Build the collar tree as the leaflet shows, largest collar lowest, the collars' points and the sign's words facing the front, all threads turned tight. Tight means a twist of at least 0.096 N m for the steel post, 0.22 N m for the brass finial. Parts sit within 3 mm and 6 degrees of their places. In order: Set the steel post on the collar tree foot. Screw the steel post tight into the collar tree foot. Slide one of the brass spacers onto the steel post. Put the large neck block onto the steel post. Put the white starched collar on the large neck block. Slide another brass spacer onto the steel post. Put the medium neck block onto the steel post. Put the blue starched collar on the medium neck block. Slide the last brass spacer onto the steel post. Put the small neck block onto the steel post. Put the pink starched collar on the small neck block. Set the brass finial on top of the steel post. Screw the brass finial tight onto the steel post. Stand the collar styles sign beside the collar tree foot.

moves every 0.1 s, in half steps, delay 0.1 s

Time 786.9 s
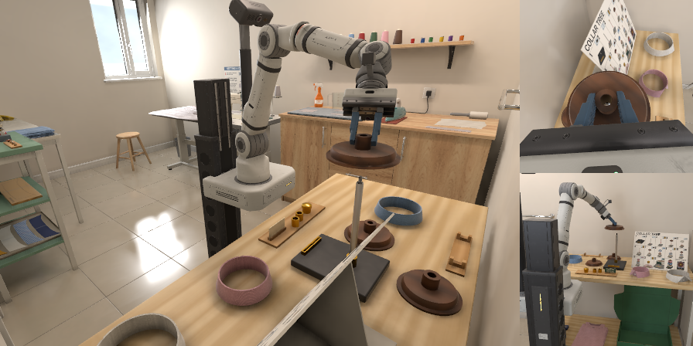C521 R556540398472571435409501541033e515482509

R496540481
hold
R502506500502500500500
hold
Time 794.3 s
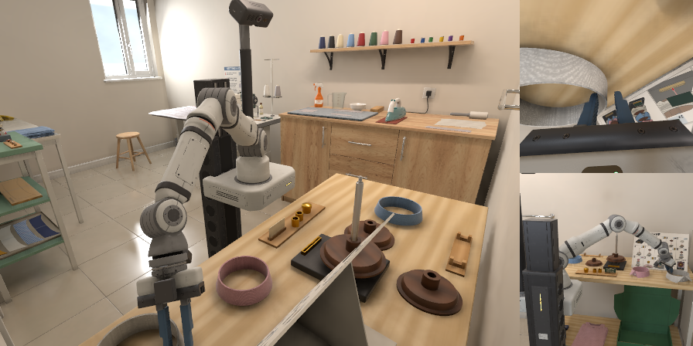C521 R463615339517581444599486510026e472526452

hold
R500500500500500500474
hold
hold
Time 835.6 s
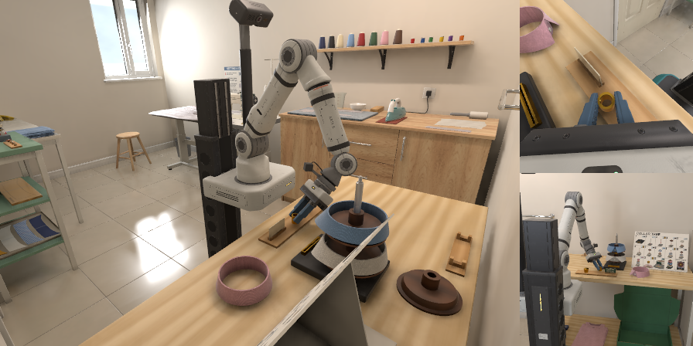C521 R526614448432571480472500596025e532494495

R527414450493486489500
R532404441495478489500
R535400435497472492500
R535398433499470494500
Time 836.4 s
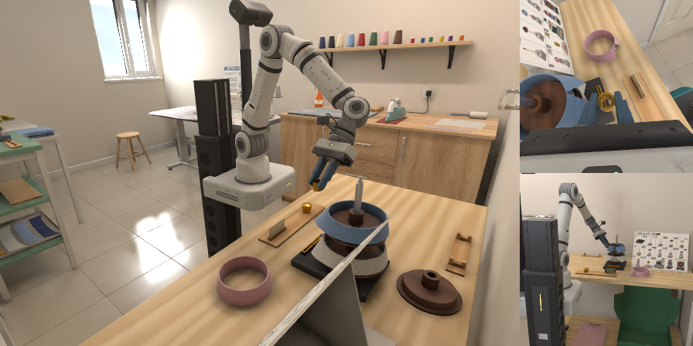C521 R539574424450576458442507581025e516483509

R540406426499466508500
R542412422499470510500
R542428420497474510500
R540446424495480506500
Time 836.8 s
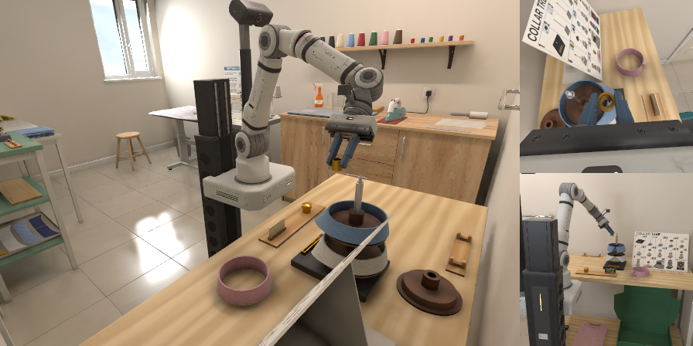C521 R547554409458574447424503565025e517483508

R530470441498486504500
R522492458498492504500
R512518477
R507534489500498502500
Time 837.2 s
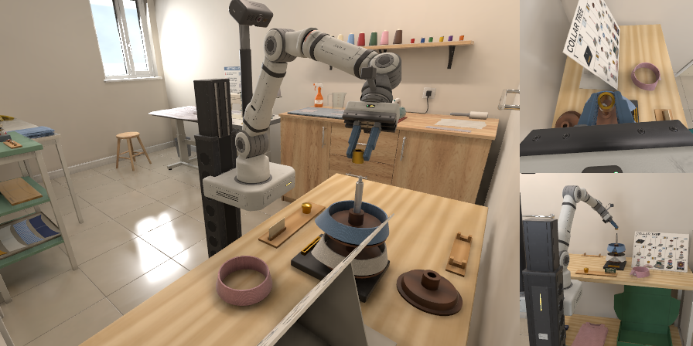C521 R554547396461571442417500556025e521487501

R502526498
R500510500
hold
hold
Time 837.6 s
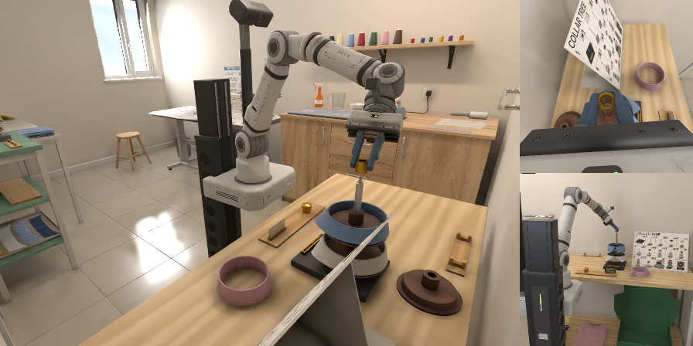C521 R555552395461571441417500556025e523488499

R500510500
R500522500
R500530500
R500530500
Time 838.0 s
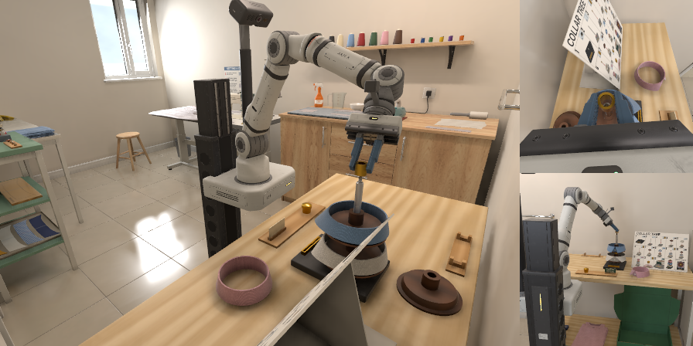C521 R555554395461571441417500556025e523488499

R500528500
R500528500
R500538502
R500552502
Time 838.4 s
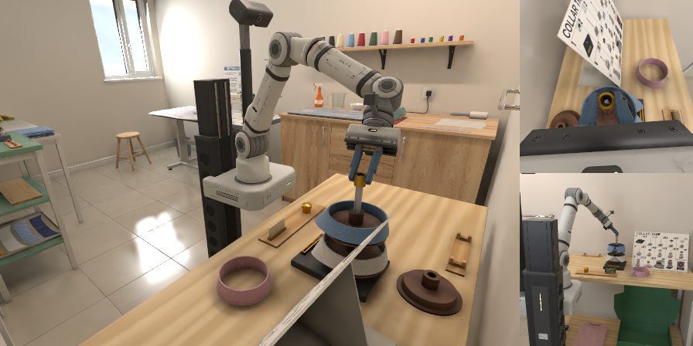C521 R555561394461571441417500556025e524490497

R500562500
R500562500
R498546502
R500530502
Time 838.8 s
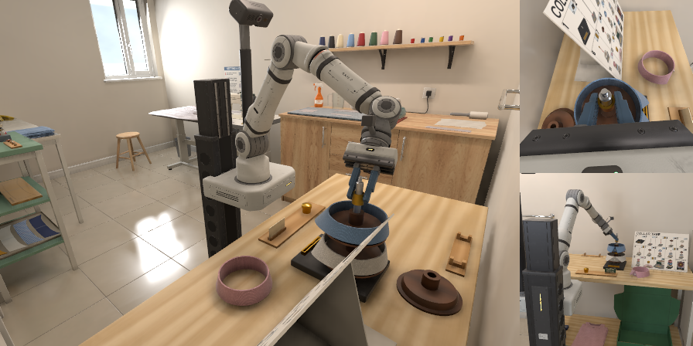C521 R555573394460571441417500556025e526492494

hold
hold
R498500500
hold
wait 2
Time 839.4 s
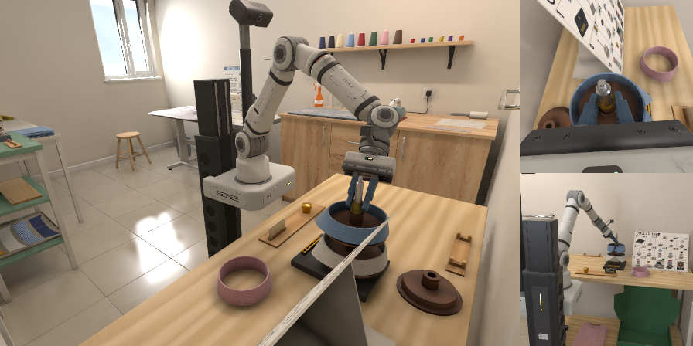C521 R555577394461571441417500556025e527493493

R500500500500500500512
hold
hold
hold
R503490508
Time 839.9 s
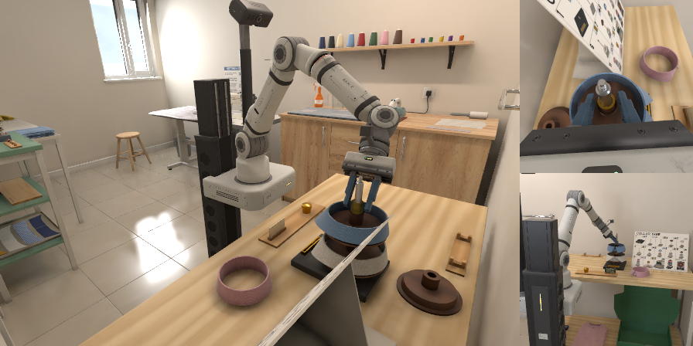C521 R555577394461571441417500556037e527493493

R512476521
R525460533
R536454538
R547462529500500500510
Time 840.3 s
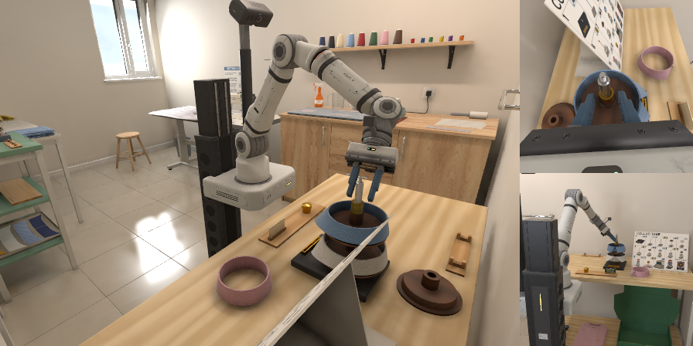C521 R559571399461571441417500555037e527491496

R559482514500498500500
R573508495500496500500
R589528479500492500500
R592548465500490500500
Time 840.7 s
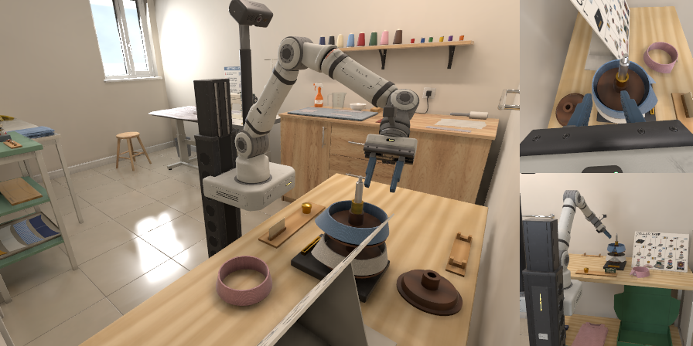C521 R572569401462571440416500554047e532493497

R583568450500488500500
R566584438500486500500
R549594431500486500500
R535594429500488498500
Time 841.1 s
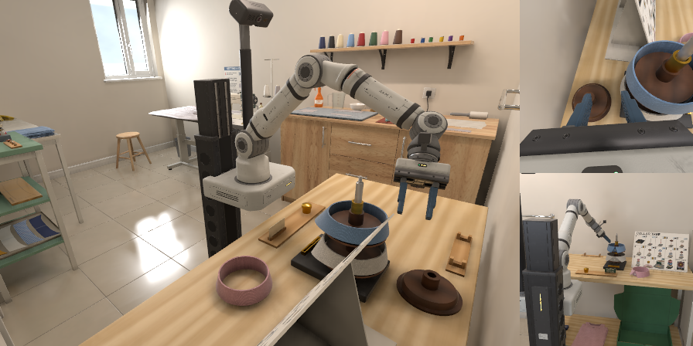C521 R589583390467571438411499546047e545506488

R525592432498490498500
R516576443
R508556459500496500500
R502530476
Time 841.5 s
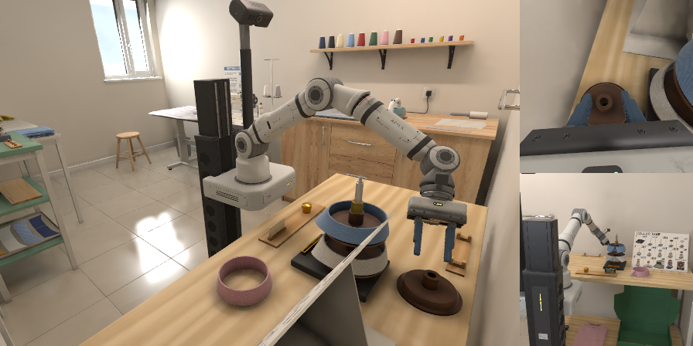C521 R594601377470571436409500542047e552522477

R499512490
hold
hold
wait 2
R500522500
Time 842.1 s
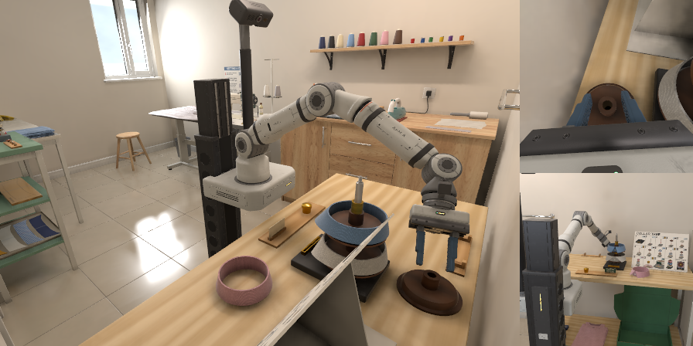C521 R594604375471571436409500541047e552526474

R498544498
R498550498
R498538500
R500520502
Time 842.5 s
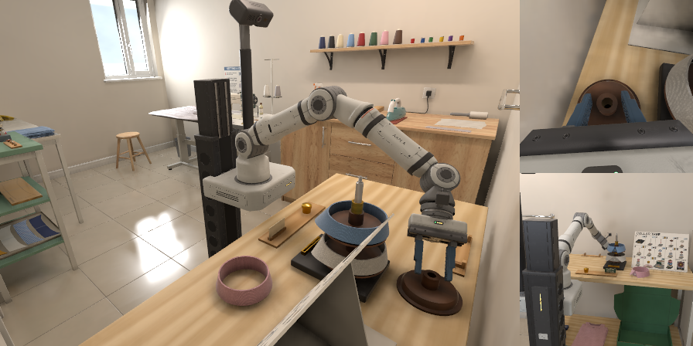C521 R594611375471571436409500541047e554530473

hold
hold
hold
R500500500500500498460
R500500500498500498460
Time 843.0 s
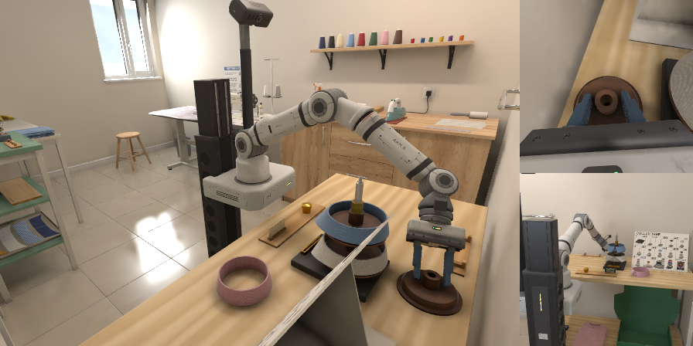C521 R594613375471571436409500541047e554531473

R498500500498500500460
hold
R500498500500500500462
hold
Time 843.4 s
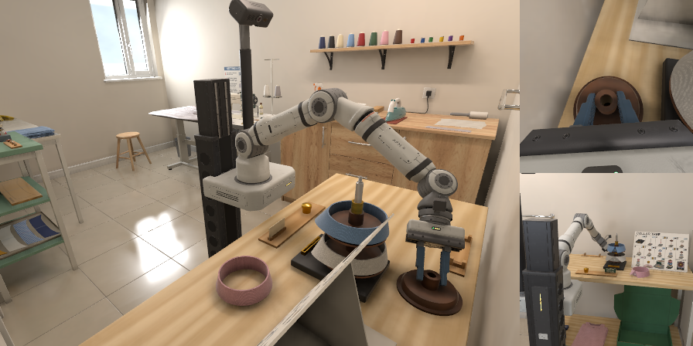C521 R594614375472570435409501541033e554531473

R500488500
R500466500
R498436502
R494410503500502500500
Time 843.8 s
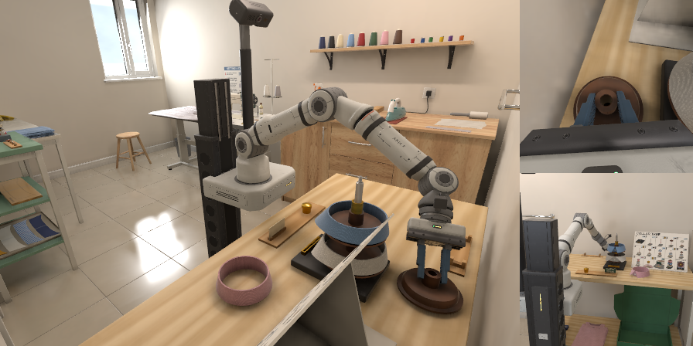C521 R594611375472571435409501541033e553529473

R491392505500504500500
R489382505500504500500
R489380505500506500500
R487378505500506500500
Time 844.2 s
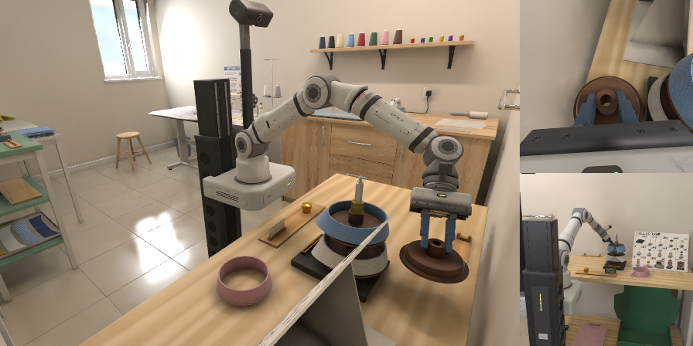C521 R593590376471571436409501542033e549520477

R485380507500508502500
R481380508500508502500
R475382512500508500500
R464386517500508500500
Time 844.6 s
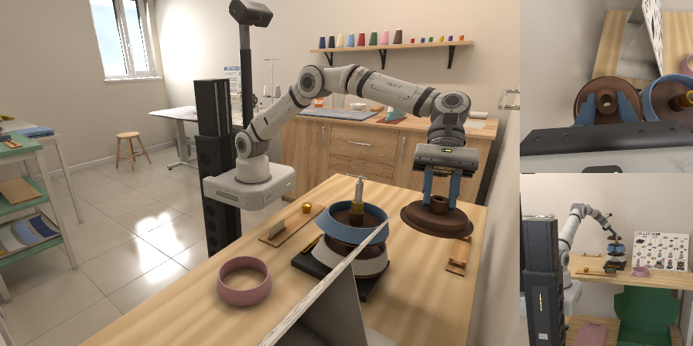C521 R589564377467571438412500547033e546513481

R451400523500508500500
R445422529500508500500
R434450534498508500500
R422474540498506500500
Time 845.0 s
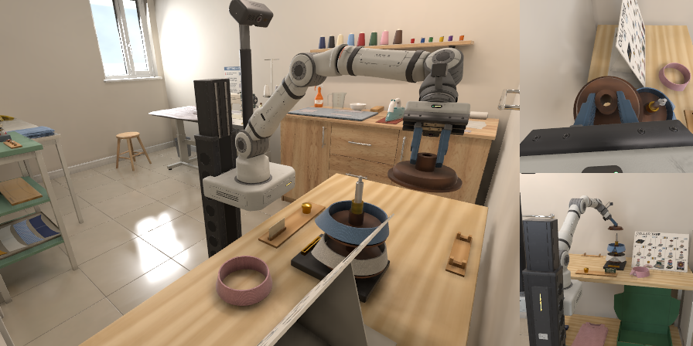C521 R580544382464571440414500552033e539504486

R413490544500504500500
R411496545502504500500
R428500539502504500500
R451502527
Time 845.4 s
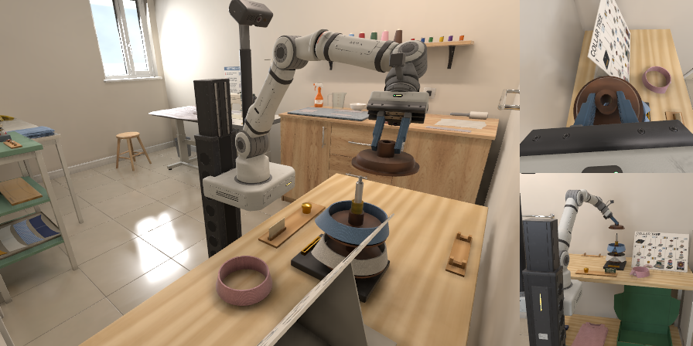C521 R562541391462571440416501554033e526491496

R473514513
R487530507
R496532504
hold
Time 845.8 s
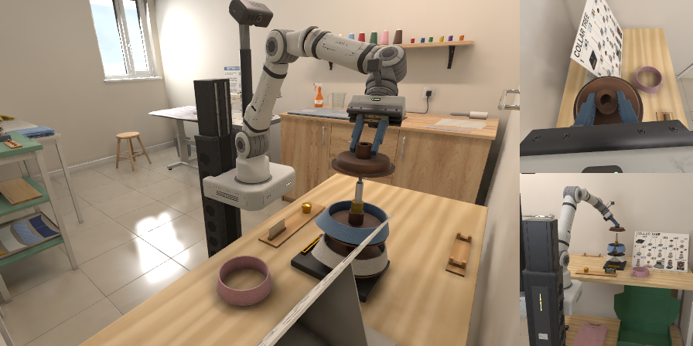C521 R555544394461571441417501555033e521487500

hold
R500498500
hold
R500506500
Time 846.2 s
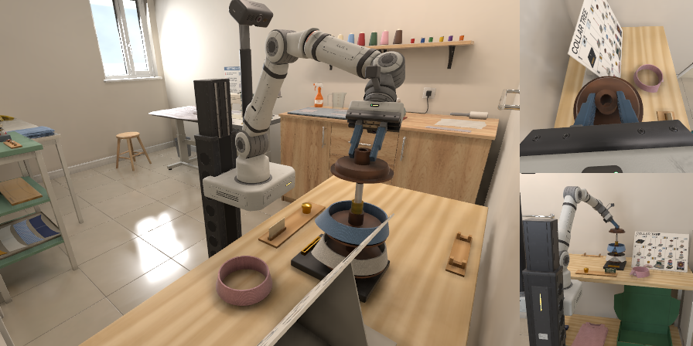C521 R555546395461571441417501555033e522487500

R500516500
R500526500
R500530500
R500530500
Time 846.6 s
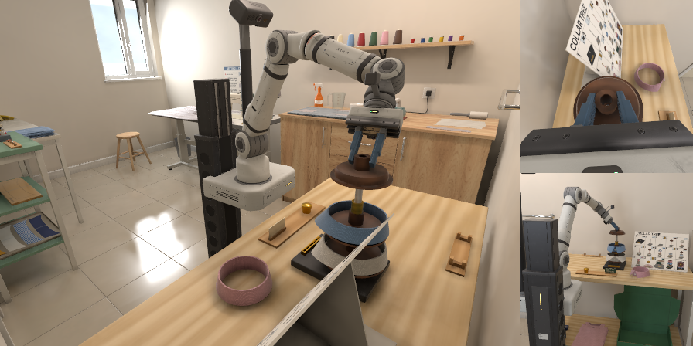C521 R555550394461571441417500555033e522488500

R500528502
R500534502
R500546500
R500548500
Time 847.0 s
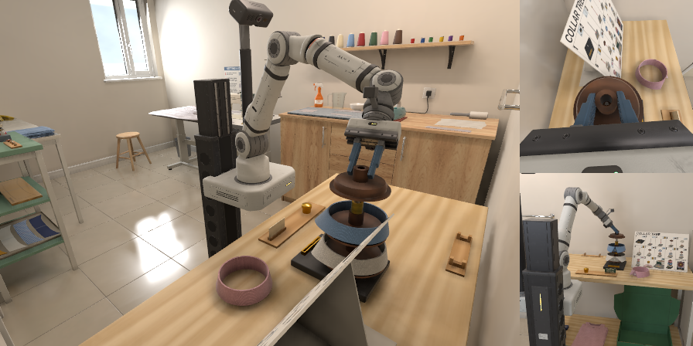C521 R555558394461571441417501555033e523489498

R500536502
R500518502
R498508500
hold
